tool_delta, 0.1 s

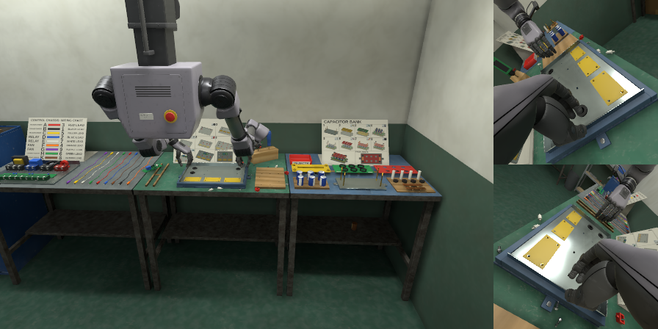R -22 737 1674, 4 100 -1, -100 4 6, 19, tips 15 30 124, 22 63 126, 5 64 125, -12 64 122, -32 64 110. L -378 737 1696, -3 100 0, -100 -3 7, 19, tips 15 -30 124, 22 -63 125, 5 -64 125, -12 -63 122, -32 -65 109. Base. Camera 1599, 0 40 92, 100 1 0

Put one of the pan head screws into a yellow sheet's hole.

R500500475500500500501t500500499i500500500m500500500r500500500l500499500 L500500475500500500499t500500500i500500500m500500500r500501500l500501500
